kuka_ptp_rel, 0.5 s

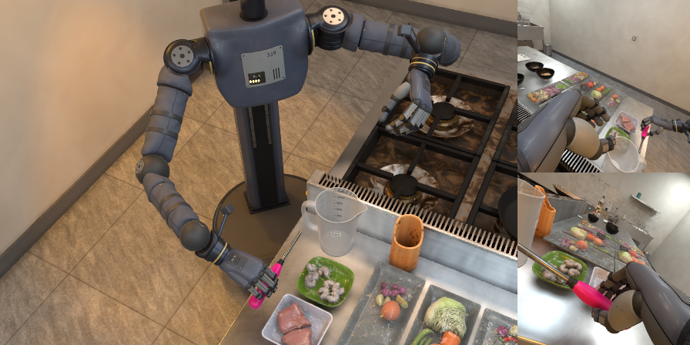R joints 52 31 -37 68 82 -55 -27, 692 -161 82, 11 36 -93, 73 60 32, 20, tips 16 27 124, 21 63 126, 4 62 125, -13 62 122, -28 59 109. L joints 71 60 -37 109 88 -65 64, 548 193 386, 10 -77 -63, -99 -6 -9, 24, tips 15 -27 124, 21 -67 125, 4 -66 125, -12 -67 122, -28 -69 109. Torso joints 688. Camera 1400 -258 1271, -67 10 -74, 25 96 -9

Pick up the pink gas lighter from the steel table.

R: PTP_REL {A1 2.41, A2 -3.13, A3 2.73, A4 2.96, A5 5.50, A6 -4.37, A7 19.59}
R: GRIP(5.7)
L: PTP_REL {A1 -2.27, A2 0.60, A3 1.54, A4 0.99, A5 0.24, A6 8.43, A7 5.99}
L: GRIP(24.6)
SET_torso({t1 0.9})
